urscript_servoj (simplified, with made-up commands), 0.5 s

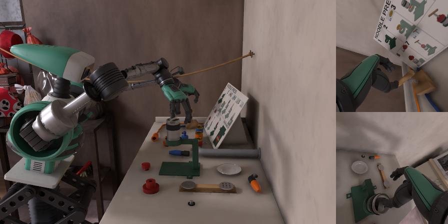R joints 141 9 -106 81 93 -105 116, 559 -24 1022, 1 1 -100, 59 -81 0, 71, tips 15 4 124, 24 90 126, 7 90 126, -10 40 66, -22 39 60. L joints 95 73 -69 80 49 -55 14, 664 564 943, 19 45 -87, -97 -7 -25, 33, tips 15 -23 124, 24 -71 125, 6 -71 125, -10 -40 66, -22 -39 60. Torso joints 144. Base. Camera 485 -1179 1368, 2 96 -27, 100 -3 -3
right: servoj([2.4533, 0.1625, -1.8441, 1.4140, 1.6186, -1.8349, 2.0312])
right: rq_move(65)
right: set_thumb([0.015, 0.004, 0.124])
right: set_index([0.024, 0.090, 0.126])
right: set_middle([0.007, 0.090, 0.126])
right: set_ring([-0.010, 0.040, 0.066])
right: set_little([-0.022, 0.039, 0.060])
left: servoj([1.6520, 1.2659, -1.2055, 1.4008, 0.8552, -0.9563, 0.2396])
left: rq_move(167)
left: set_thumb([0.015, -0.023, 0.124])
left: set_index([0.024, -0.071, 0.125])
left: set_middle([0.006, -0.071, 0.125])
left: set_ring([-0.010, -0.040, 0.066])
left: set_little([-0.022, -0.039, 0.060])
set_torso([0.144])
set_base([0.000, 0.000, 0.0000])

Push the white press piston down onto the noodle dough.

right: servoj([2.4431, 0.1753, -1.8509, 1.4269, 1.6066, -1.8237, 2.0343])
right: set_index([0.024, 0.091, 0.126])
right: set_little([-0.021, 0.039, 0.060])
left: set_thumb([0.015, -0.022, 0.125])
left: set_middle([0.006, -0.071, 0.126])
set_base([0.000, 0.000, 0.0004])
